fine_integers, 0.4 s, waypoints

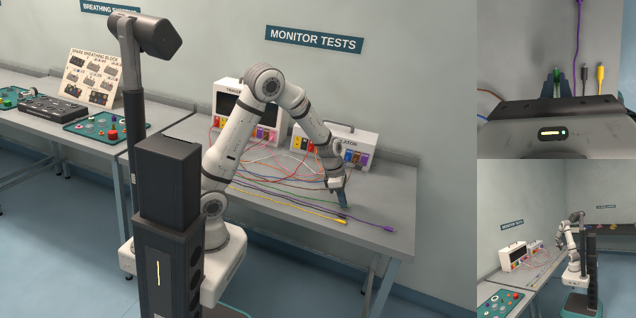R 375 -399 844, 1 -41 -91, -100 -4 0, 11. Base. Camera -748 -417 1557, 82 32 -47, 40 -91 7
37547,-39930,84389,20247,-19493,4352,1089,0,0,0

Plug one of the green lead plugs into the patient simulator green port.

46198,-39837,89202,24422,-15078,5323,8,16,0,1
